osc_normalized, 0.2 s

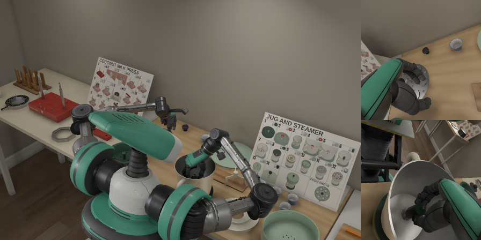R 411 4 101, -1 0 -100, -73 68 0, 20, tips 14 28 124, 23 62 126, 6 64 125, -10 42 56, -22 42 51. L 586 265 145, -1 0 -100, -90 -43 1, 38, tips 15 -20 124, 24 -73 125, 6 -74 125, -10 -40 66, -21 -39 60. Base. Camera -666 -752 1234, 67 51 -54, 60 -80 -2

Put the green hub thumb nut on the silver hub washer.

[0.000, 0.000, -0.032, 0.000, 0.000, 0.000, 0.89, 0.000, 0.000, 0.000, 0.000, 0.000, 0.000, 0.000, 0.000, 0.000, 0.000, 0.000, 0.000, 0.000, 0.000, 0.000, 0.000, 0.000, 0.000, 0.000, 0.000, 0.000, 0.20, 0.000, 0.000, 0.000, 0.000, 0.000, 0.000, 0.000, 0.000, 0.000, 0.000, 0.000, 0.000, 0.000, 0.000, 0.000, 0.000, 0.000, 0.000]
